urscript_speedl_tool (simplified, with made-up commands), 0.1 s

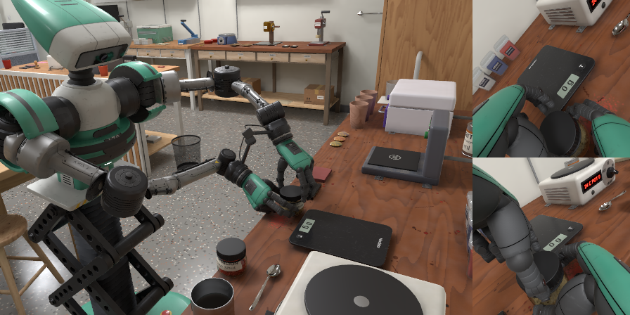R 125 540 903, 84 54 6, 7 1 -100, 59, tips 17 12 124, 23 87 125, 6 87 125, -10 43 56, -22 42 51. L 134 498 895, -1 100 1, -64 -1 77, 74, tips 15 -2 124, 23 -91 125, 6 -91 125, -10 -40 65, -22 -40 58. Camera 564, -2 40 92, 100 5 0

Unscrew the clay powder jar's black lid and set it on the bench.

right: speedl(in_tool([0.000, 0.000, 0.000, 0.00, 0.00, 0.00]), a=5)
right: rq_move(137)
right: set_thumb([0.000, 0.000, 0.000])
right: set_index([0.000, 0.000, 0.000])
right: set_middle([0.000, 0.000, 0.000])
right: set_ring([0.000, 0.000, 0.000])
right: set_little([0.000, 0.000, 0.000])
left: speedl(in_tool([0.000, -0.006, 0.002, 0.00, 0.00, 1.59]), a=5)
left: rq_move(60)
left: set_thumb([0.000, 0.000, 0.000])
left: set_index([0.000, 0.000, 0.000])
left: set_middle([0.000, 0.000, 0.000])
left: set_ring([0.000, 0.000, 0.000])
left: set_little([0.000, 0.010, 0.005])
